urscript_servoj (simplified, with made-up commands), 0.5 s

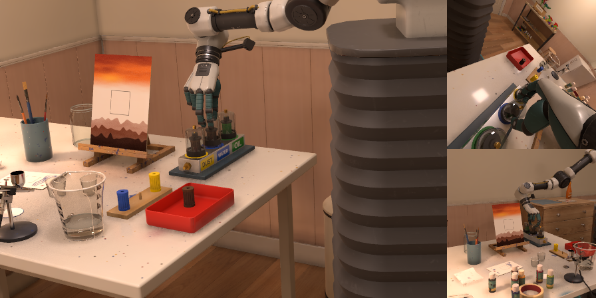R joints 31 37 48 67 -94 -102, 424 -456 844, 0 0 -100, 20 98 0, 40, tips 16 18 124, 24 74 126, 6 74 126, -10 42 56, -22 42 51. Torso joints 446. Base. Camera 205 1306 1338, 10 -95 -31, -99 -9 -6
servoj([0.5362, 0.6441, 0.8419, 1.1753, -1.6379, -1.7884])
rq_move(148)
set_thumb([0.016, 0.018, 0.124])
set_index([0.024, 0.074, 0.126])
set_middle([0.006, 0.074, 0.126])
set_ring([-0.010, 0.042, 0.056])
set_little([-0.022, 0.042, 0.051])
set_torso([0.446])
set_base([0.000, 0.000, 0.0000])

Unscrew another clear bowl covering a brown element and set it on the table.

servoj([0.1963, 0.7552, 1.2600, 1.3205, -1.2517, -1.1858])
rq_move(126)
set_thumb([0.017, 0.015, 0.124])
set_index([0.024, 0.078, 0.126])
set_middle([0.005, 0.078, 0.126])
set_little([-0.021, 0.041, 0.051])
